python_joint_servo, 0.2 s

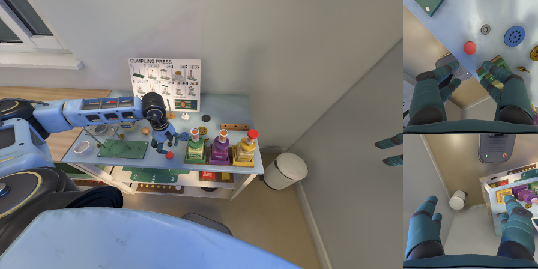R joints -1 110 31 117 -58 106 127, 343 -335 413, 0 0 -100, 0 100 0, 112, tips 19 -66 131, 19 66 131, -19 66 131, -19 -66 131. L joints 73 73 -88 127 -103 82 30, 368 258 127, -1 0 -100, 90 -43 0, 39, tips 19 28 131, 19 -27 131, -19 -27 131, -19 27 131. Torso joints 761. Base. Head 18 54. Camera 122 23 631, 56 18 -81, 31 -95 0
right.servo_j([-0.010, 1.917, 0.544, 2.034, -1.005, 1.849, 2.214])
right.gripper.move(0.112)
right.move_thumb(0.019, -0.066, 0.131)
right.move_index(0.019, 0.066, 0.131)
right.move_middle(-0.019, 0.066, 0.131)
right.move_ring(-0.019, -0.066, 0.131)
left.servo_j([1.280, 1.268, -1.543, 2.222, -1.789, 1.428, 0.526])
left.gripper.move(0.039)
left.move_thumb(0.019, 0.028, 0.131)
left.move_index(0.019, -0.027, 0.131)
left.move_middle(-0.019, -0.027, 0.131)
left.move_ring(-0.019, 0.027, 0.131)
torso.move(0.761)
base.move(0.000, 0.000, 0.000)
head.move(0.315, 0.942)

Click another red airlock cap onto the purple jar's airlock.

right.servo_j([-0.010, 1.912, 0.540, 2.039, -1.010, 1.847, 2.216])
left.servo_j([1.199, 1.235, -1.637, 2.153, -1.914, 1.296, 0.528])
torso.move(0.763)
